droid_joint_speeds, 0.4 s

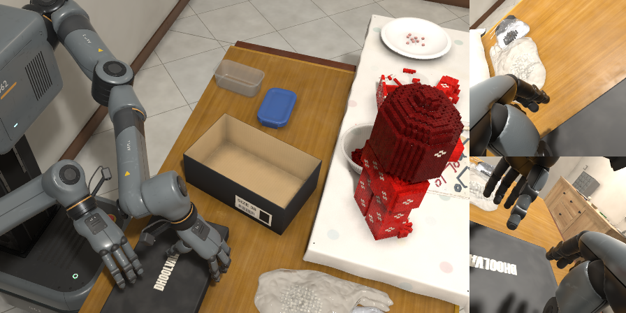R joints 29 81 -58 144 11 -91 106, 477 -255 108, 21 -12 -97, 84 -48 25, 96, tips 17 -13 122, 29 106 123, 6 107 125, -18 107 121. L joints 87 -12 -65 33 54 -76 63, 632 -208 109, -24 0 -97, -97 0 24, 96, tips 17 13 122, 29 -106 123, 6 -107 125, -18 -107 121. Torso joints 475. Camera 884 -712 1102, -20 63 -75, 95 32 1

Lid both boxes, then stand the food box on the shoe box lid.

[-0.07, -0.20, -0.20, -0.25, -0.29, 0.10, 0.05, 0.00, 0.000, 0.000, 0.000, 0.000, 0.000, 0.000, 0.000, 0.000, 0.000, 0.000, 0.000, 0.000, -0.07, 0.02, -0.42, 0.04, 0.26, 0.21, 0.14, 0.00, 0.000, 0.000, 0.000, 0.000, 0.000, 0.000, 0.000, 0.000, 0.000, 0.000, 0.000, 0.000, 0.001]
